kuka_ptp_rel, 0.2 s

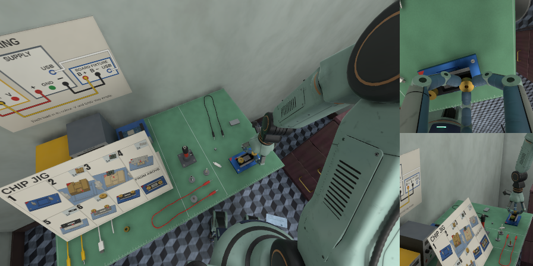R joints -2 26 131 -1 15 105, 339 13 39, 0 0 -100, -22 -98 0, 22, tips 0 -19 132, 17 10 132, -16 9 132. Torso joints 277. Base. Camera 38 219 709, 49 7 -87, 13 -99 0

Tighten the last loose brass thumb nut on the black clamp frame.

PTP_REL {A1 -0.08, A2 0.05, A3 -0.13, A4 0.09, A5 0.10, A6 25.59}
GRIP(6.6)
SET_index({index_x -0.8, index_y -0.1, index_z -1.0})
SET_middle({middle_x -0.1, middle_y -1.1, middle_z -0.2})
